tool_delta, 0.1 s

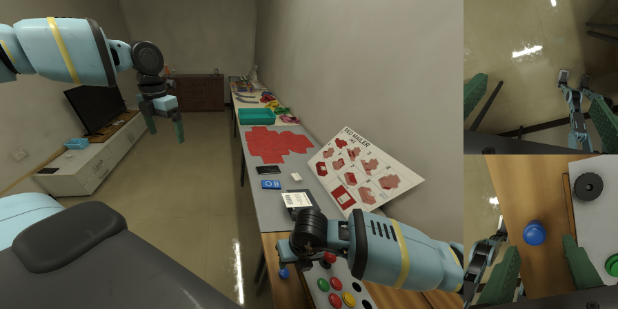R 185 565 189, 0 100 0, 100 0 10, 46. L -209 241 437, 0 100 0, 89 0 -45, 110. Base. Camera 651, 0 59 81, 100 0 0

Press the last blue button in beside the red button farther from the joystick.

R509491508500501500500 L500500500 B500500500
